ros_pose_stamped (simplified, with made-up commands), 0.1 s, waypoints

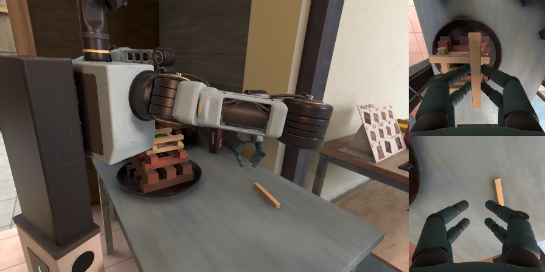R 393 -311 982, 0 1 -100, 58 -82 -1, 28, tips 19 -21 131, 19 22 131, -19 22 131, -19 -22 131. L 348 31 1101, 1 -1 -100, 91 -41 2, 11, tips 18 11 131, 19 -16 131, -19 -15 131, -19 13 131. Base. Camera -321 -558 1321, 81 49 -32, 53 -85 5
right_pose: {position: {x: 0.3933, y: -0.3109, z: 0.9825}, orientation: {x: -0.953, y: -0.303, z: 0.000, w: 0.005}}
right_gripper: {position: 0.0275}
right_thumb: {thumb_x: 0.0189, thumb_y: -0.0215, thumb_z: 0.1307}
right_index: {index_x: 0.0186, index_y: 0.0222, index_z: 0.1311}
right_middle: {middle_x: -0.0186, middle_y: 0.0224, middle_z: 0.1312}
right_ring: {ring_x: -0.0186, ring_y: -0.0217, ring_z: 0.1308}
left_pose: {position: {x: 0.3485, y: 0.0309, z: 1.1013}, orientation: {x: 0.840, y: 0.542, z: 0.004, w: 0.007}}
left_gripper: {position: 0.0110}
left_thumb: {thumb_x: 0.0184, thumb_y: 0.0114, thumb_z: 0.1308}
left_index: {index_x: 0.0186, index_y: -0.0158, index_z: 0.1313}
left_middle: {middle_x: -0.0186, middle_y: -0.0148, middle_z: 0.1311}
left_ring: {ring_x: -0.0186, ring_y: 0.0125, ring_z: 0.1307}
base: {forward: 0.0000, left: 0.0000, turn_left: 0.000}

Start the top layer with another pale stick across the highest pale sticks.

right_pose: {position: {x: 0.4230, y: -0.3801, z: 0.9248}, orientation: {x: -0.909, y: -0.417, z: -0.001, w: 0.002}}
right_thumb: {thumb_x: 0.0189, thumb_y: -0.0224, thumb_z: 0.1306}
right_index: {index_x: 0.0186, index_y: 0.0221, index_z: 0.1310}
right_middle: {middle_x: -0.0186, middle_y: 0.0222, middle_z: 0.1312}
right_ring: {ring_x: -0.0186, ring_y: -0.0218, ring_z: 0.1308}
left_pose: {position: {x: 0.2604, y: 0.0365, z: 1.0922}, orientation: {x: 0.845, y: 0.534, z: 0.002, w: 0.002}}
left_gripper: {position: 0.0000}
left_thumb: {thumb_x: 0.0184, thumb_y: -0.0128, thumb_z: 0.1172}
left_index: {index_x: 0.0186, index_y: 0.0201, index_z: 0.1093}
left_middle: {middle_x: -0.0186, middle_y: 0.0203, middle_z: 0.1085}
left_ring: {ring_x: -0.0186, ring_y: -0.0198, ring_z: 0.1101}
